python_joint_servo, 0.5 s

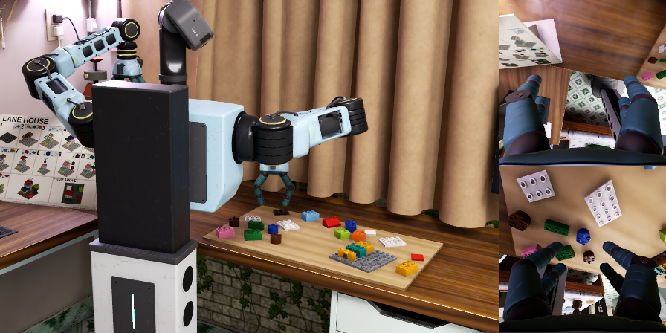R joints 96 32 -108 93 -74 87 -43, 431 -132 851, -27 -7 -96, 19 -98 2, 55, tips 19 -36 131, 19 36 131, -19 35 131, -19 -35 131. L joints 126 63 -100 91 107 -112 120, 453 350 1105, 0 0 -100, 0 -100 0, 112, tips 19 66 131, 19 -66 131, -19 -66 131, -19 66 131. Torso joints 632. Base. Camera -1283 -651 1453, 91 32 -27, 33 -94 1
right.servo_j([1.681, 0.557, -1.880, 1.630, -1.291, 1.518, -0.743])
right.gripper.move(0.055)
right.move_thumb(0.019, -0.036, 0.131)
right.move_index(0.019, 0.036, 0.131)
right.move_middle(-0.019, 0.035, 0.131)
right.move_ring(-0.019, -0.035, 0.131)
left.servo_j([2.202, 1.092, -1.741, 1.585, 1.873, -1.954, 2.098])
left.gripper.move(0.112)
left.move_thumb(0.019, 0.066, 0.131)
left.move_index(0.019, -0.066, 0.131)
left.move_middle(-0.019, -0.066, 0.131)
left.move_ring(-0.019, 0.066, 0.131)
torso.move(0.632)
base.move(0.000, 0.000, 0.000)

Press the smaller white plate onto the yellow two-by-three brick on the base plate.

right.servo_j([1.546, 0.133, -1.882, 1.077, -1.266, 1.583, -1.052])
left.servo_j([2.200, 1.094, -1.741, 1.590, 1.874, -1.952, 2.101])
torso.move(0.633)
